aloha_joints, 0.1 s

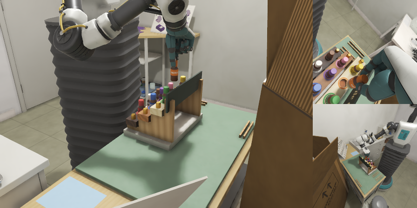R joints 19 39 111 83 -107 -55, 401 -280 265, 0 0 -100, 3 100 0, 6, tips 15 31 124, 16 60 126, 6 45 62, -10 43 56, -22 42 51. Torso joints 450. Base. Camera 586 -1083 513, -26 86 -43, 96 29 0
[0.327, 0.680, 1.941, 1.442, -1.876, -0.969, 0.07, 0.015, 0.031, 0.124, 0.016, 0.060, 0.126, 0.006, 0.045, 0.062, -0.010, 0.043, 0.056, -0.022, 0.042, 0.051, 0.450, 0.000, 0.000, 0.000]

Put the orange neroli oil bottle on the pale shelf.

[0.275, 0.595, 1.904, 1.332, -1.861, -1.046, 0.00, 0.017, 0.043, 0.121, 0.018, 0.048, 0.122, 0.006, 0.045, 0.062, -0.011, 0.043, 0.056, -0.022, 0.042, 0.051, 0.450, 0.000, 0.000, 0.000]
